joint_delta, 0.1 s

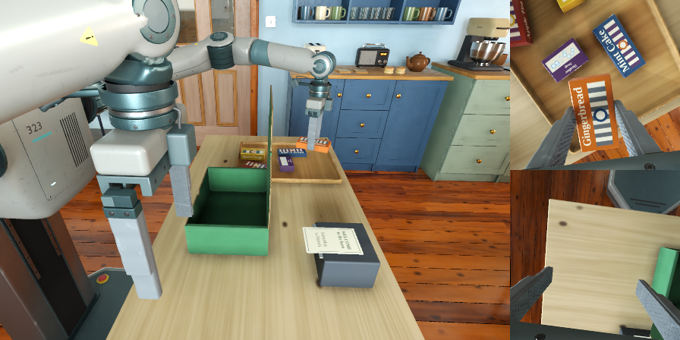R joints 120 56 -94 115 114 -102 60, 491 -311 236, 0 0 -100, 0 100 0, 128. L joints 108 29 -117 56 112 -84 1, 773 326 101, 0 1 -100, 36 93 1, 57. Torso joints 545. Base. Camera 615 -571 497, -4 87 -50, 100 5 1

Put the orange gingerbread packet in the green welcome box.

R500500500500499500500500 L565578490685495508615499
